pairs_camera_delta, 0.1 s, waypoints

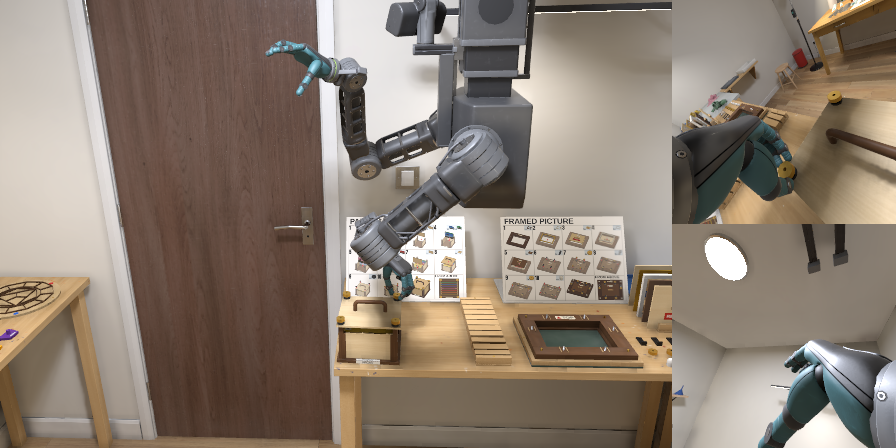R -121 -382 1490, -60 59 -54, -51 -81 -31, 96, tips 15 -12 123, 21 106 124, 4 106 125, -13 107 122. L 187 214 1833, 2 93 36, -83 -18 53, 21, tips 11 -29 124, 24 -66 125, 6 -65 125, -10 -43 56. Base. Camera 992, -3 -94 -35

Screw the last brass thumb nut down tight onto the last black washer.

R: position x=+0 y=+0 z=+0 rotation rx=+0.2 ry=+0.1 rz=+0.5 thumb thumb_x=+0 thumb_y=+0 thumb_z=+0 | L: position x=-1 y=+0 z=-2 rotation rx=-0.7 ry=-24.4 rz=-9.1 grip=+3 thumb thumb_x=+0 thumb_y=+2 thumb_z=+0 index index_x=+0 index_y=-2 index_z=+0 middle middle_x=+0 middle_y=+0 middle_z=+0 ring ring_x=+0 ring_y=+0 ring_z=+0 | base forward=+0 left=+0 turn_left=+0.0
